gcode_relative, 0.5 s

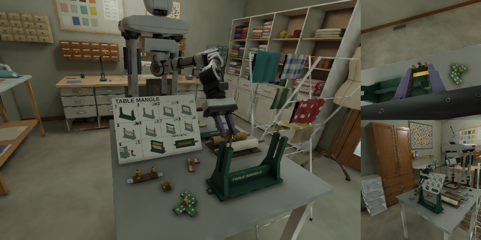R 982 20 245, 70 0 -71, 0 -100 -1, 29. Base. Camera 1387 -330 500, -84 37 -39, 38 93 6

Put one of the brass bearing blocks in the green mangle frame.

G91 G1 X0.5 Y0.5 Z-26.6 A0.0 B0.0 C0.0 S0.8
